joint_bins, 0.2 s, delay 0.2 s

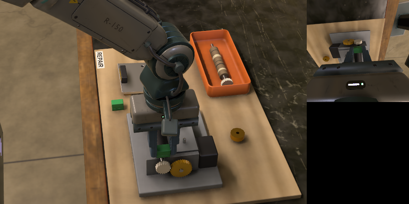R joints 38 23 38 119 -18 45 -75, 480 -36 100, 0 2 -100, -100 6 1, 25. Torso joints 507. Base. Camera 326 -644 784, 16 72 -67, 97 -22 0

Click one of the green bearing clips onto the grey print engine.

126 130 126 130 126 124 131 0 128 128 128 128
